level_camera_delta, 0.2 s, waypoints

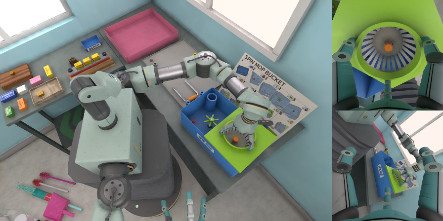R 12 693 55, -7 7 99, 92 -38 9, 142, tips 0 -82 147, 71 41 147, -71 41 147. L 276 811 343, 0 100 0, 39 0 -92, 142, tips 0 82 146, 67 -38 147, -69 -39 147. Base. Camera 984, -7 86 51, 100 8 0

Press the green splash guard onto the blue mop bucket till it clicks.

R500500500500500500500 L499507499500500500486t500475506i468520505m530521506 B500500500
